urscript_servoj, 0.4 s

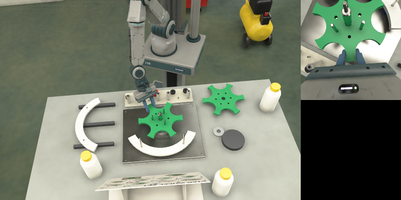R joints 12 27 14 128 54 18 -104, 509 78 56, 26 35 -90, 80 -60 0, 29. Torso joints 551. Base. Camera 1307 450 1259, -56 -26 -79, -34 94 -7
servoj([0.2066, 0.4664, 0.2403, 2.2261, 0.9446, 0.3071, -1.8186])
rq_move(188)
set_torso([0.551])
set_base([0.000, 0.000, 0.0000])

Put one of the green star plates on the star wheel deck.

servoj([0.3224, 0.5688, 0.3717, 2.2343, 1.0508, 0.1963, -1.9772])
rq_move(211)
set_base([0.000, 0.000, -0.0002])
